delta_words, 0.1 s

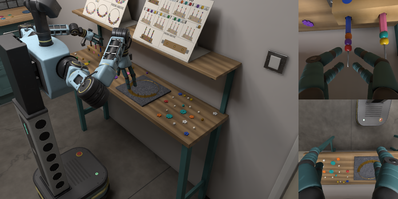R -120 635 1045, 0 100 0, -67 0 75, 112, tips 19 -66 131, 19 66 131, -19 66 131, -19 -66 131. L -369 765 1836, 70 55 46, -56 1 83, 23, tips 18 20 131, 19 -20 132, -19 -17 131, -19 18 131. Base. Camera 1706, 0 58 81, 100 -1 0

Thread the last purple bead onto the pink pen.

R right 0 tipaway 0m500500500r500500500 L left 9 up 1 near 5 open 1i500500500m500498500r500502500 B500500500
